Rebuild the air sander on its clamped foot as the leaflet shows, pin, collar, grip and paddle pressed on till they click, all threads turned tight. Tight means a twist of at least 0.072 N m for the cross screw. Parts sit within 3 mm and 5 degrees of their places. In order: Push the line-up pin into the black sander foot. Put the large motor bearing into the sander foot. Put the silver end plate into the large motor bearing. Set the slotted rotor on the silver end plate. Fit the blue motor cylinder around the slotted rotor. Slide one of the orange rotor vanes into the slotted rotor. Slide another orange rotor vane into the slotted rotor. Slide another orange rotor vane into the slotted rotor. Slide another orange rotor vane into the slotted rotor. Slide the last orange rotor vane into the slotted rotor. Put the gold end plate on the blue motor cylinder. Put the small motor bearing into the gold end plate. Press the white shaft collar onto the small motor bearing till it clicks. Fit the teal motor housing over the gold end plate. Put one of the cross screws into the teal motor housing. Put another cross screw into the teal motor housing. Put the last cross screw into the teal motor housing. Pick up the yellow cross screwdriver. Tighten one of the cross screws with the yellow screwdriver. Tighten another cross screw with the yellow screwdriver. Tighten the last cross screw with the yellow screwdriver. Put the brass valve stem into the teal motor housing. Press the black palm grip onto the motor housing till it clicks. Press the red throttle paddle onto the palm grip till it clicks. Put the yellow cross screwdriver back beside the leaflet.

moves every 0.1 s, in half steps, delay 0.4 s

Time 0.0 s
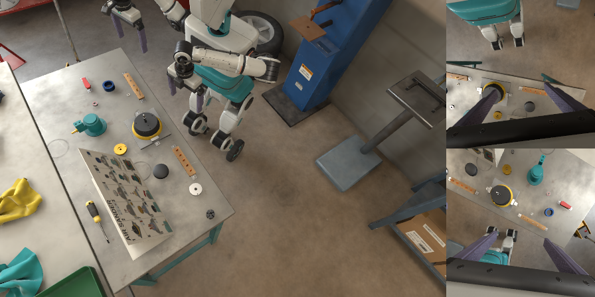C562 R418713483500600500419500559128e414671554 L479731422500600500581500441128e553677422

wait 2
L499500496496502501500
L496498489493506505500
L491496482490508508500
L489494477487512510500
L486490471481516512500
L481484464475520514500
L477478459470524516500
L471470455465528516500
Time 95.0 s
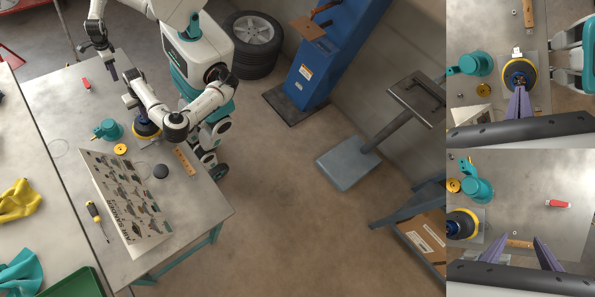C562 R384762481500600500444500583070e378699556 L429771427500600500581500558002e475695368

hold
L500500500500500500510
hold
hold
hold
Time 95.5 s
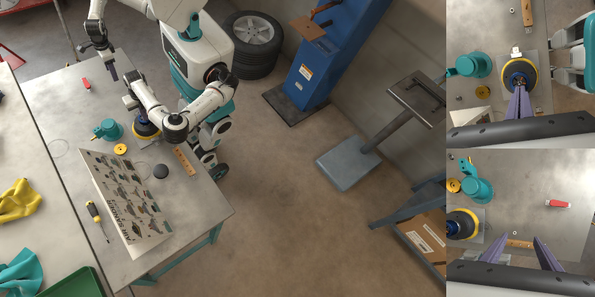C562 R384762481500600500444500583070e378699556 L429773427500600500583500556002e475696368

hold
hold
L499482498
L504464494500506500500
L524464480500526500500
L543478463500546500503
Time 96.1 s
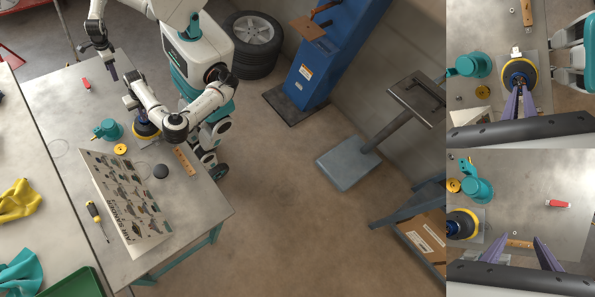C562 R384762481500600500444500583070e378699556 L429773427500600500583500556012e475696368

L558500451500560500500
L565518446499568498504e577516461
L566526444499572498500e583520465
L566526444498572501500e591524468
L566526444499572498500
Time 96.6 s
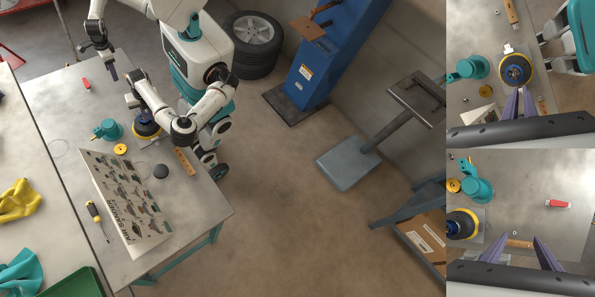C562 R384762481500600500444500583070e378699556 L436766421499600500594501534012e482694364

R500500500 L566526444499572498503
L566526444499572498500
L567526445499572498500
L559526448497566499500
L551530456497556499500
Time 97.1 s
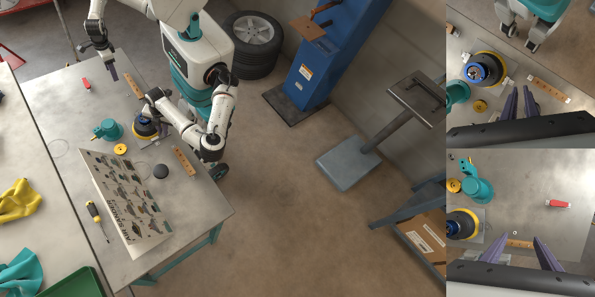C562 R384762481500600500444500583070e378699556 L454773405499600500594501467019e506700354

L532532472499534498500
L513532489499516498500
L503520497
hold
L500500500
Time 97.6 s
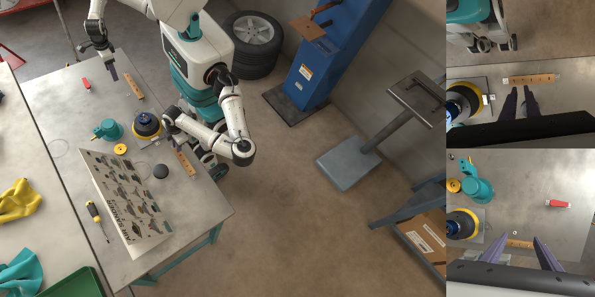C562 R384762481500600500444500583070e378699556 L470781392500600500560500420019e533708354

hold
hold
hold
hold
L500520500
L501540502
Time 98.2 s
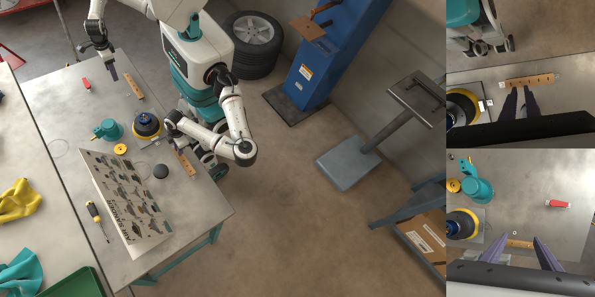C562 R384762481500600500444500583070e378699556 L470785391500600500557500418019e535709354

L501546502
L501542502501500502500e496508500
L500524500e498500501
L500506500
hold
hold
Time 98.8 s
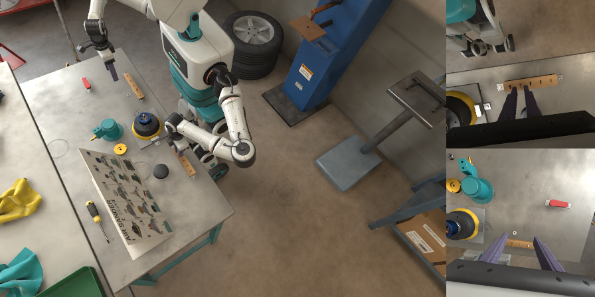C562 R384762481500600500444500583070e378699556 L471792391501600500557500418019e534712354

L500500500500500500481
hold
hold
hold
hold
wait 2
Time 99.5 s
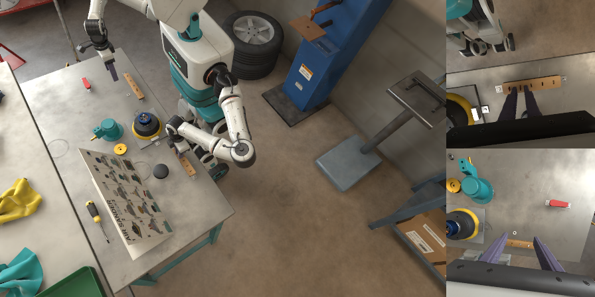C562 R384762481500600500444500583070e378699556 L471795391500600500557500418019e534712354

hold
L500480500
L496460501
L480446514499496498500
L461440531499492498500
L438444544500488500500
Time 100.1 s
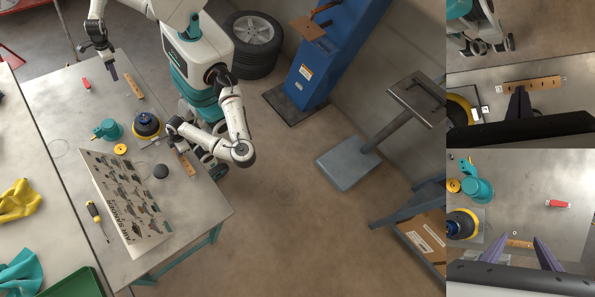C562 R384762481500600500444500583070e378699556 L471794391500600500557500418002e534712354

L423452556500484500500
L417456561502484499500e376464508
L415456562503484501500
L415454562501484502500
L417454561501484502500
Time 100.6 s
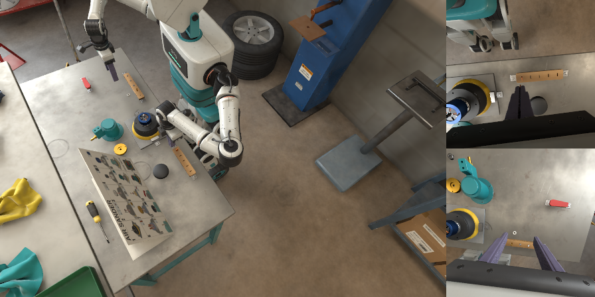C562 R384762481500600500444500583070e378699556 L460779399500600499563499422002e522707353

L415454562501484502500
L419460560501484502500
L434484550501486502500e432482544
L450512537501490502500
L472530517
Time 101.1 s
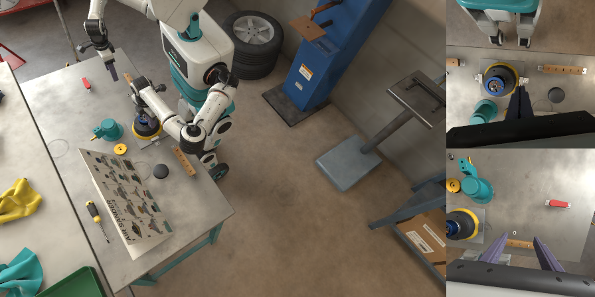C562 R384762481500600500444500583070e378699556 L437767416501600500574499433002e490698359

L493534503
L500522500
hold
hold
hold
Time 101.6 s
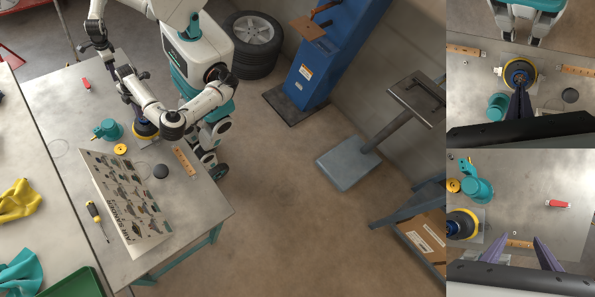C562 R384762481500600500444500583070e378699556 L423767426500600500580499440002e472695370

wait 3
L502502499
L503506501500498500500
L503508501500496500500
L503508501
L500508500
L500510500
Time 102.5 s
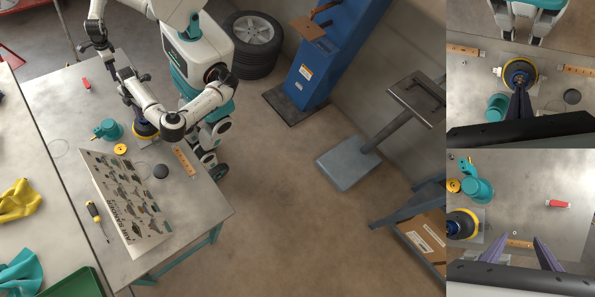C562 R384762481500600500444500583070e378699556 L424769426500600500580500440002e472697369

L500510500
L500510500500502500500
L500510500
L500512500500502500500
L500512500500504500500
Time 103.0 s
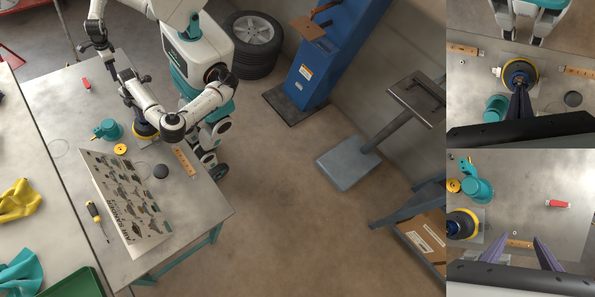C562 R384762481500600500444500583070e378699556 L424772426500600500581500441002e472698369

L498510501
L498508501500502500500
hold
L500502500
hold
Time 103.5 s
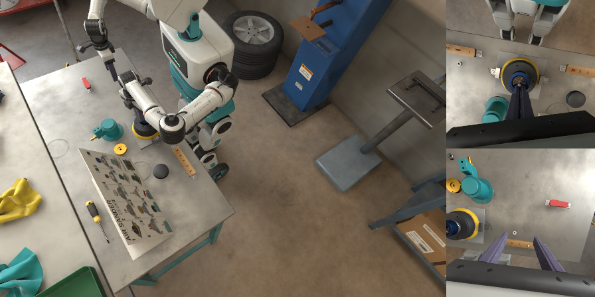C562 R384762481500600500444500583070e378699556 L424775426500600500579500439002e472699369

hold
L500500500500500500510
hold
hold
hold
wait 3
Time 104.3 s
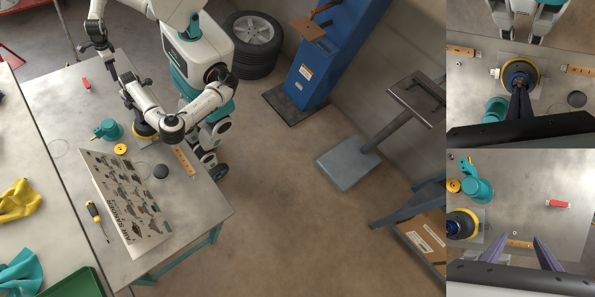C562 R384762481500600500444500583070e378699556 L424776427500600500579500439002e471700369

hold
L500480500
L506462498
L522450485500504500500
L542452470500510500503
L567482456500514500500
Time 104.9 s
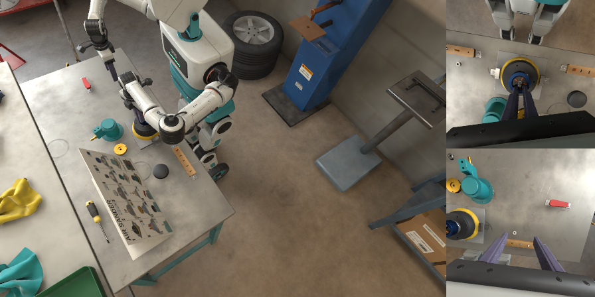C562 R384762481500600500444500583070e378699556 L424775427500600500579500439012e471700369

L584518445500516500505e588510452
L588536441501518497500e601520451
L588538441501518497500
L589538443499518498500
L587538444499518498503
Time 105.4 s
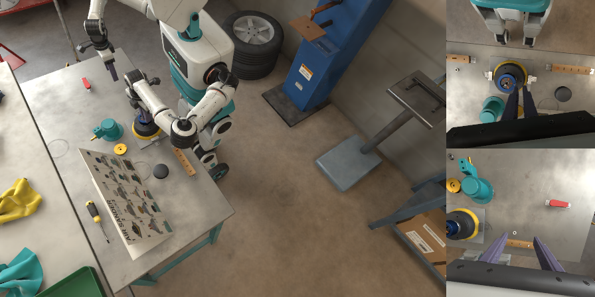C562 R384762481500600500444500583070e378699556 L435766419499600500574500433017e482696363

L578538447499516498500
L565538457499514498500
L540536476
L516534491
L503520497
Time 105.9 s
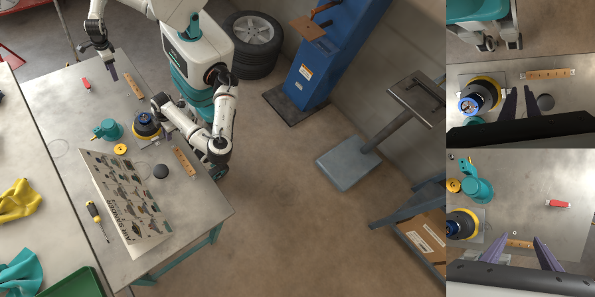C562 R384762481500600500444500583070e378699556 L459777403499600501561501421020e513704353

hold
hold
L500500500
L500500500500502500500
hold
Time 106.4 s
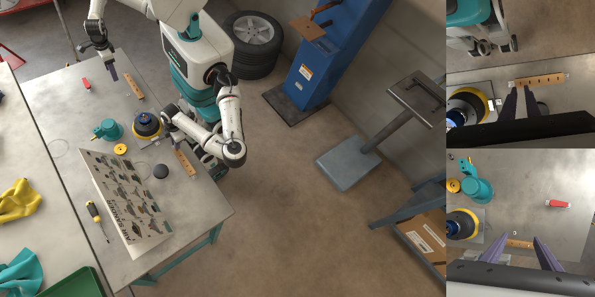C562 R384762481500600500444500583070e378699556 L466785398500600500557500418020e526709353

hold
L498522501
L497542499e491510499
L499546498e491510499
L500538500498502501500
L500522500
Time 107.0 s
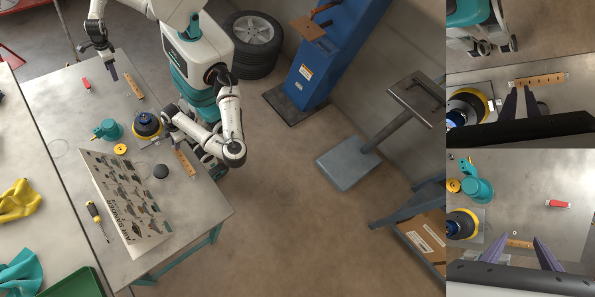C562 R384762481500600500444500583070e378699556 L466785398500600500557500418020e526709353

L500508500
hold
hold
L500498500500500500480
hold
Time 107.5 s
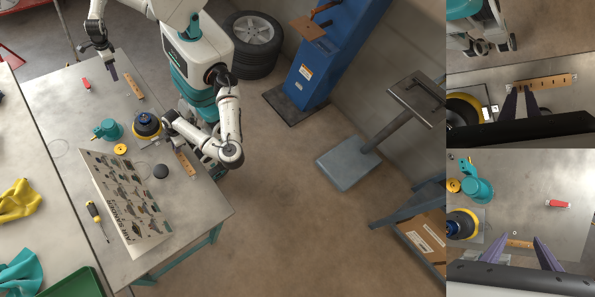C562 R384762481500600500444500583070e378699556 L466795398500600500556500417020e524712353

L500500500
hold
hold
hold
hold
hold
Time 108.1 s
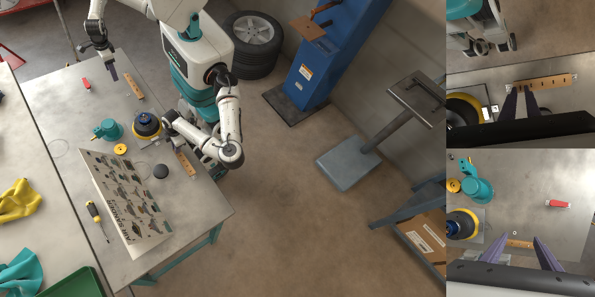C562 R384762481500600500444500583070e378699556 L466795398500600499556500417013e524712353

L500480500
L497458503
L478442515500512500500
L459436532500524500500
L439436546502536499500
L423442556502546499500e387460515
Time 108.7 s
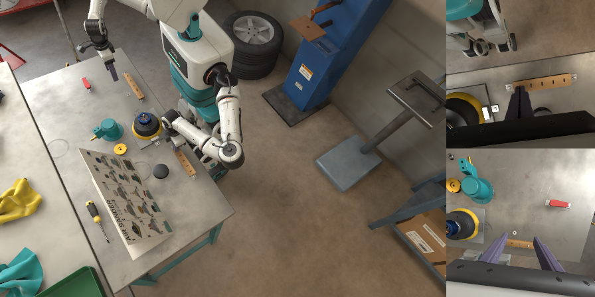C562 R384762481500600500444500583070e378699556 L466793398500600500556500417002e524711353

L417444561500548500500
L416444564501548502500
L419446562501548502500
L419446560501548502500
L417446561501548502500
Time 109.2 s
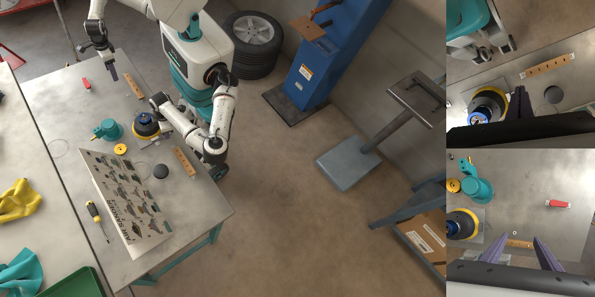C562 R384762481500600500444500583070e378699556 L453777407500600500532500405002e505703354

L420454560501546502500
L442498544500536500500e442496543
L465542527501522502500e466518522
L485556510e485526506
L496546501501502502500
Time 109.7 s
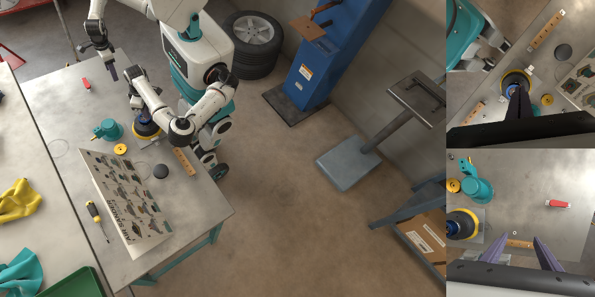C562 R384762481500600500444500583070e378699556 L430761425500600500486500401002e477695366

L500524500
hold
hold
hold
hold
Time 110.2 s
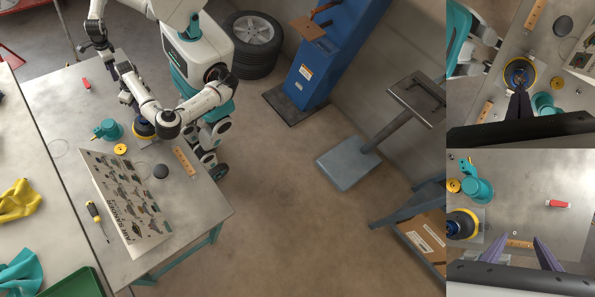C562 R384762481500600500444500583070e378699556 L422768432500600500468500405002e468698373

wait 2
L502502499
L502506499
L502508499
L502508499
L502508499
L500508500
L500510500
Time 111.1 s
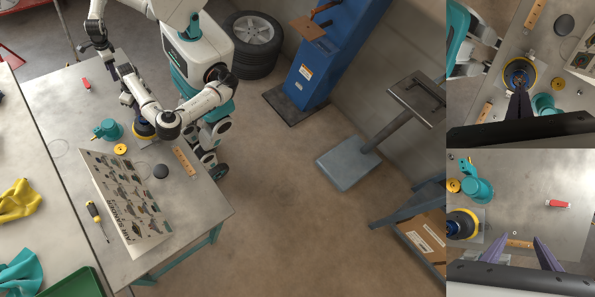C562 R384762481500600500444500583070e378699556 L422769432500600500468500405002e468699372

L500512500
L500512500
L500510500
L500510500500502500500
L500512500
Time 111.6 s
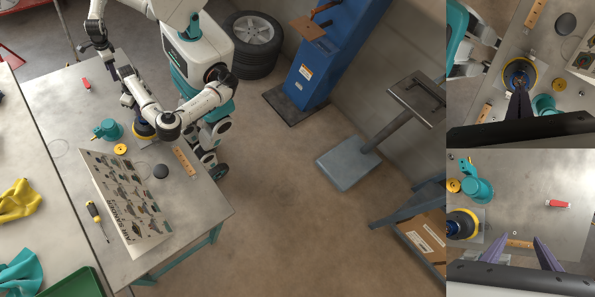C562 R384762481500600500444500583070e378699556 L422772432500600500468500405002e468700372

L500510500
hold
hold
hold
L500500500500500500510
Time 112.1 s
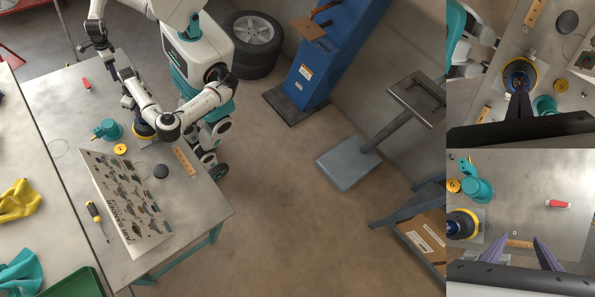C562 R384762481500600500444500583070e378699556 L422775432500600500467500406002e468702372

hold
hold
hold
hold
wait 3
L500480500
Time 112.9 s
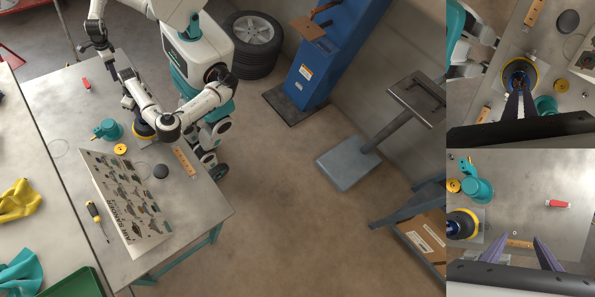C562 R384762481500600500444500583070e378699556 L422776432500600500467500406012e468702372

L503460497
L521452483498498501500
R501500497500502500500 L546452464497494499500
R503504481500510500500 L567462447500490500500
R507508463501520497500 L582476435502488499500
R510514440501534497500 L588482430501488497500e607494449
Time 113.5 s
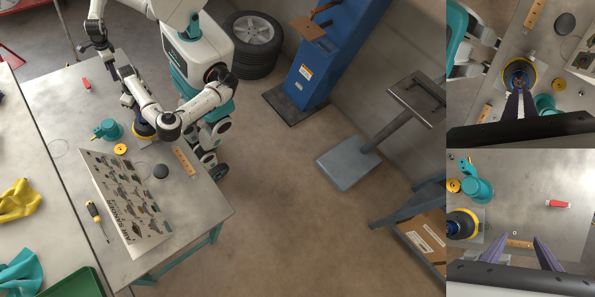C562 R384762481500600500444500583070e378699556 L423770431500600500467500406012e468700372

R514520421501546497503 L590482430499488498500e616494456
R517524407502554495500 L591482431499488498500e620504465
R519524398500560496505 L589482432499488498500e622506477
R521524395499562496500 L582486435499490498500
R519524396498560494500 L569494447499490498500
